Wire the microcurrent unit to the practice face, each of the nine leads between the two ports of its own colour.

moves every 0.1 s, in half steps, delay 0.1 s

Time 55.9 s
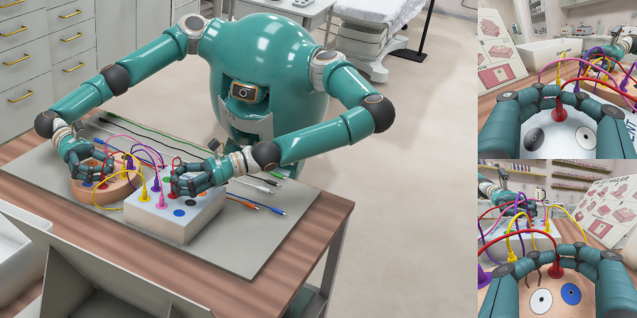C533 R435710547572515433434487426001t500490631i512507628m488509632e422698655 L476706536407522471473509596000t500511631i512497629m488493632e597671578

R498536498 L500534498
R496544500500500500500 L500544500500500500500
R496550500498500496500 L500550500500500502500
R496556498502500498500 L498550498
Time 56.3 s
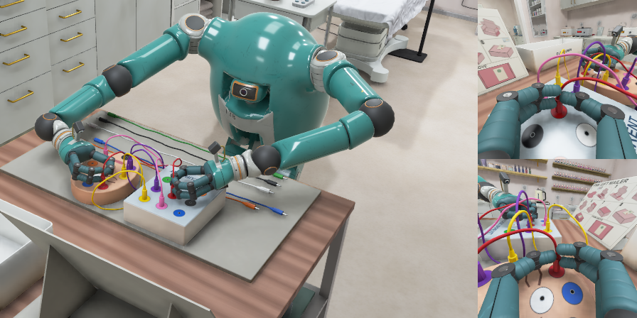C533 R435712548572512432434486426001t500490631i512507629m488509632e424699654 L476707536406519471472510596000t500511630i512497629m488492632e597673578

R498552498511500507500 L496550498505500489500
R498544496515500512500 L494544495508500483500
R496524496508500505500 L496522498505502491500
R496508498502500496500t500514489m500484491 L498508498502502500500t500485490i500506496m500516491
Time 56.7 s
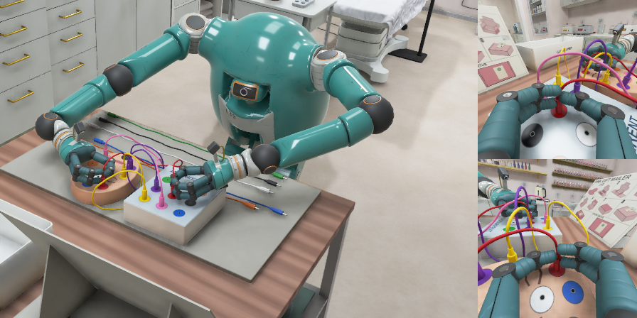C533 R435712548572516433434486426001t500491630i512508628m488510632e424698653 L476707536407522471472509596000t500511630i512497628m488492632e596671578

R496502498t500507493i500498498m500491494 L498502498t500492494i500500499m500508495
Rt500497497i500505501m500502497 L498500500t500501497i500491501m500497497
R498502500t500492499i500509502m500507499 L498500500t500506499i500487502m500491499
Rt500492500i500509503m500508500 Lt500507500i500487502m500491499
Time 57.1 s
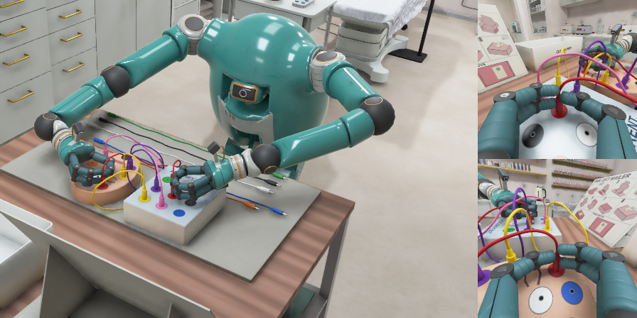C533 R435712547572516433434488426007t500487629i512511629m488512630e423699654 L476707536407522472473508596006t500513629i512490629m488489630e597671578

Rt500493501 Lt500506501m500493500
Rt500498500m500502500 Lt500502500i500497500m500497500
R498500504i500501500 L504500500
R491498509502500504500t500501500 L512498503498502496500i500501500
